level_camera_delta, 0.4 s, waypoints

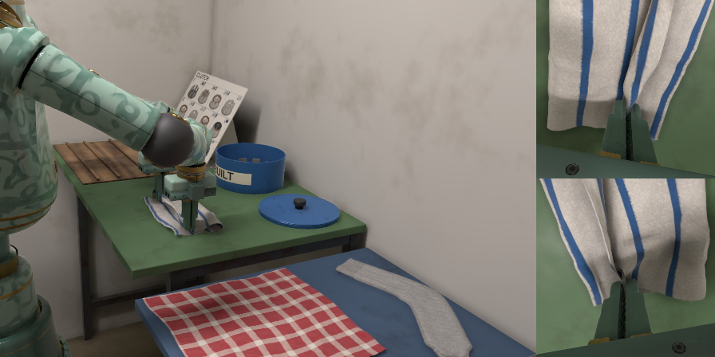R -151 513 1145, -1 100 0, 87 1 50, 3. L -250 514 1322, 0 100 0, -87 0 -50, 3. Base. Camera 537, 2 32 95, 100 -7 0

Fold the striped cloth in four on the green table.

R496501498500501500533 L496500498500500500533
